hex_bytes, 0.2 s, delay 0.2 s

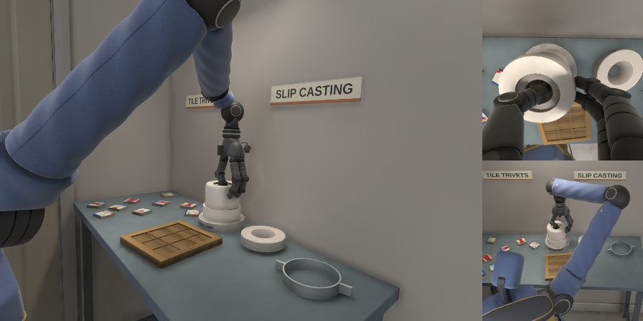R -31 213 902, 0 100 -3, 61 -2 -79, 31, tips 0 -27 177, 15 27 178, -15 27 178. Base. Camera 344, 1 12 99, 100 -5 0

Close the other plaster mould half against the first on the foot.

8027F97DE800800800BE88007D08008008337FE80082D7FC800800800
